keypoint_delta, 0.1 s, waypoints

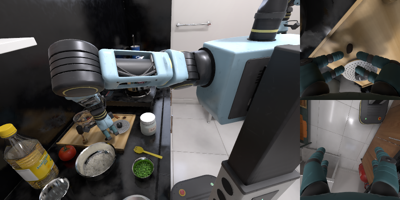R 649 198 791, 0 100 0, -98 0 -22, 112, tips 19 -66 131, 19 66 131, -19 66 131, -19 -66 131. L -224 510 490, 10 99 9, -64 0 77, 24, tips 19 20 109, 19 -20 109, -19 -19 109, -19 20 109. Base. Camera 535, -3 54 84, 100 5 0

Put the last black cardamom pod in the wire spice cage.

R500500501 L500518500504499496499499503t500501500i500501500m500499500r500501500 B500500500
